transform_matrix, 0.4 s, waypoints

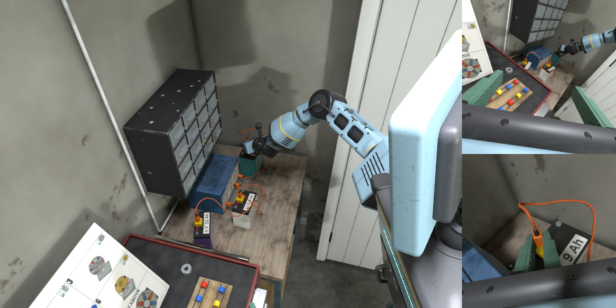R 456 -781 169, 41 -78 -47, -88 -47 0, 13. L 480 87 414, 23 -93 -28, -96 -27 12, 110. Base. Camera 397 331 1077, 10 -75 -66, -99 -5 -9
right matrix: 0.221 -0.885 0.411 0.456 -0.418 -0.467 -0.780 -0.781 0.881 0.001 -0.472 0.169; gripper: 0.013
left matrix: 0.189 -0.956 0.226 0.480 -0.240 -0.268 -0.933 0.087 0.952 0.122 -0.280 0.414; gripper: 0.110
base: 0.000 0.000 0.000

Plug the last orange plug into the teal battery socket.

right matrix: 0.213 -0.884 0.416 0.457 -0.414 -0.467 -0.781 -0.781 0.885 -0.006 -0.465 0.170; gripper: 0.026
left matrix: 0.188 -0.956 0.227 0.481 -0.240 -0.269 -0.933 0.087 0.952 0.121 -0.280 0.414
